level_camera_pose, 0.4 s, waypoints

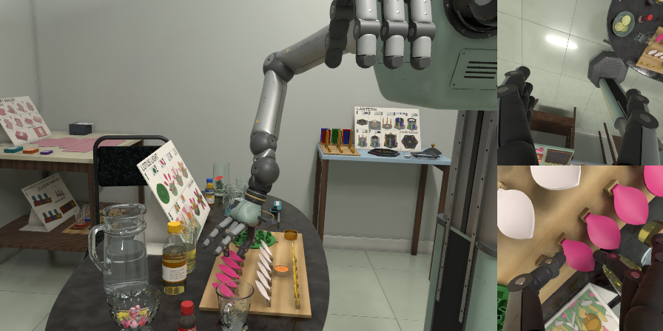R -24 483 1072, -33 93 -18, -61 -35 -71, 37, tips 0 -29 145, 23 94 136, 0 26 146, -23 93 136. L 106 -20 427, 0 100 0, -13 0 99, 126, tips 0 76 145, 23 -74 147, 0 -74 147, -23 -74 147. Base. Camera 530, 1 22 98, 100 -3 0
R494621518467593482439465429037t500500500i500500500m500500500r500500500 L526495357500600500487500599126t500500500i500500500m500500500r500500500 B500500500

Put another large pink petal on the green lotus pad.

R494618518467593482439465429022t500502499i500499500m500496499
